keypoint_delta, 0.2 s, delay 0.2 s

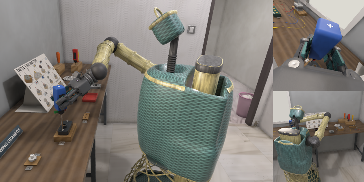R -318 389 768, -65 45 -61, -69 -1 72, 41. Base. Camera 1397, 2 38 92, 100 -6 0

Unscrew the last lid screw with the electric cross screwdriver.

R498470508493501507507502493 B500500500
